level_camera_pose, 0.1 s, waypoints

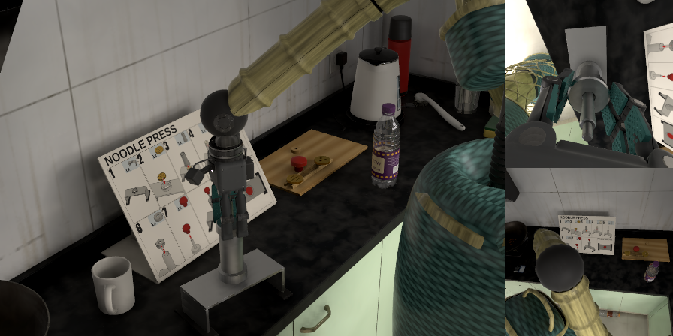R -68 763 1184, 0 100 0, -30 0 96, 53. Base. Camera 1770, -1 48 88, 100 3 0
R483691546500600500470500596053 B500500500

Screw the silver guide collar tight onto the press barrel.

R483691546500600500460500592063
